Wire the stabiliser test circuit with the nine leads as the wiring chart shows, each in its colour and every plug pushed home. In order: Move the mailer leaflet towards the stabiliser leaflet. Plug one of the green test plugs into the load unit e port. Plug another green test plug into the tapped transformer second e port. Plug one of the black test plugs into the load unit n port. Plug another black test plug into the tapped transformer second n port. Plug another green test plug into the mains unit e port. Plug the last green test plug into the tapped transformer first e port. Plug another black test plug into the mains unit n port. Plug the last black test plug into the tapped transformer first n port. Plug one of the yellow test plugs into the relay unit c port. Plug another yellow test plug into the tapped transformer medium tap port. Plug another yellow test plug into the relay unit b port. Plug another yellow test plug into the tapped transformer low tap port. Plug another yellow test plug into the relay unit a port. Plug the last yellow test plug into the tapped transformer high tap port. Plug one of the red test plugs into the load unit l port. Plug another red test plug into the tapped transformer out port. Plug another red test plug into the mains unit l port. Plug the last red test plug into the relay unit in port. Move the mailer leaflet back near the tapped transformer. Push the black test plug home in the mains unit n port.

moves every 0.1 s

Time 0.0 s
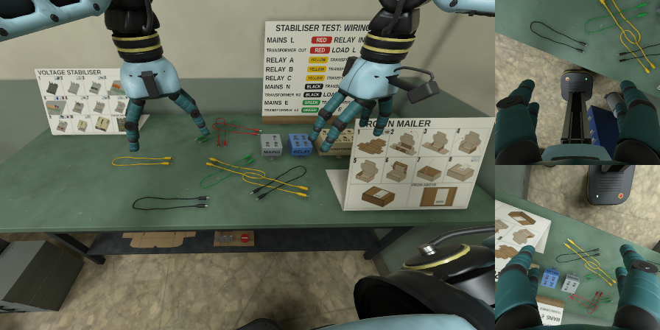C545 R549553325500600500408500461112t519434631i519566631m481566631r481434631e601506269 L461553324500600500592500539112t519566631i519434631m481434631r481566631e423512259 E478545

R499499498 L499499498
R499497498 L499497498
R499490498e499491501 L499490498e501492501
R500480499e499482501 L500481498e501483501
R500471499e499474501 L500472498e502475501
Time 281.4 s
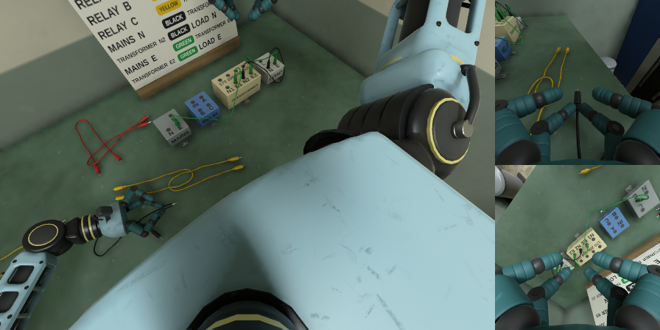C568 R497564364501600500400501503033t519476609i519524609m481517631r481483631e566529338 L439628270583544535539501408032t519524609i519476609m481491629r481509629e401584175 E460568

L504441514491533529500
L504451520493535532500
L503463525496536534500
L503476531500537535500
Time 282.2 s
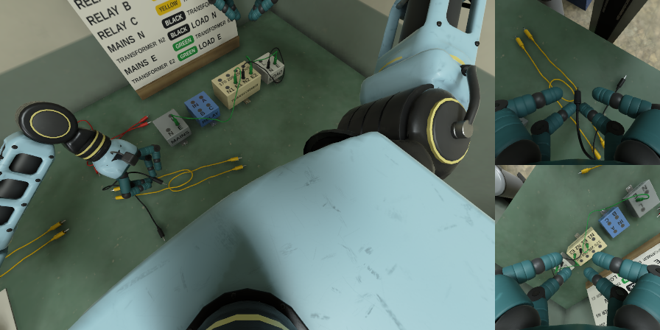C568 R497564364501600500400501503033t519476609i519524609m481517631r481483631e566529337 L439613286537592485462501407032t519524609i519476609m481491629r481509629e395576220 E460568

L500502539516538530500e514476550
L498502539520538529500
L497503540522537526500
L495504545525537524500
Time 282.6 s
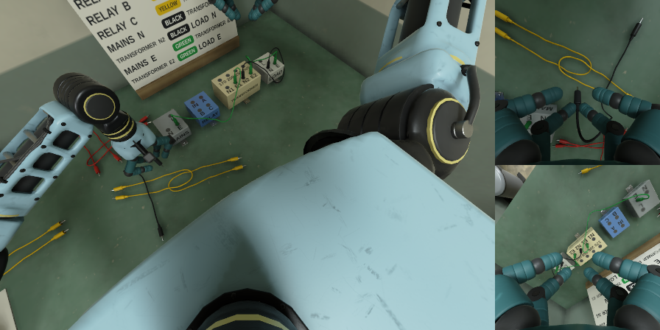C568 R497564364501600500400501503033t519476609i519524609m481517631r481483631e566529337 L438614298507600494432500427032t519524609i519476609m481491629r481509629e399569233 E460568

L494504551526536521500
L493504560524532516500
L493505565521526512500
L493509561515519508500
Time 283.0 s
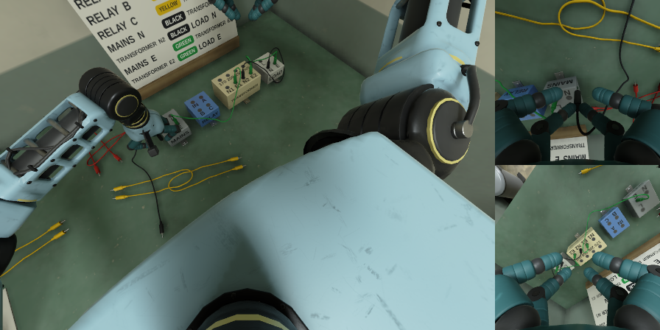C568 R497564364501600500400501503033t519476609i519524609m481517631r481483631e566529337 L434616319489597521410499457032t519524609i519476609m481491629r481509629e402566240 E460568

L495513549511512505500
L496511531507507503500
hold
L499503505
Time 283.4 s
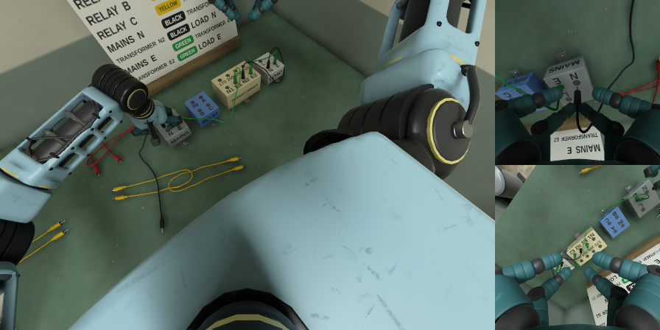C568 R497564364501600500400501503033t519476609i519524609m481517631r481483631e566529337 L433619329488595528407499464032t519524609i519476609m481491629r481509629e407566244 E460568

hold
hold
hold
hold
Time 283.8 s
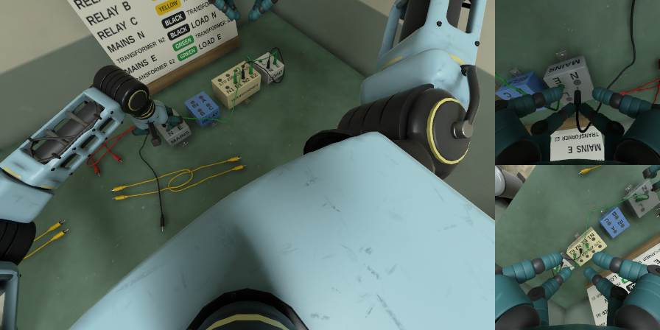C568 R497564364501600500400501503033t519476609i519524609m481517631r481483631e566529337 L433619330488595529406499465032t519524609i519476609m481491629r481509629e407566244 E460568

hold
L500504499503500501500
L500508500505500501500
L500510500
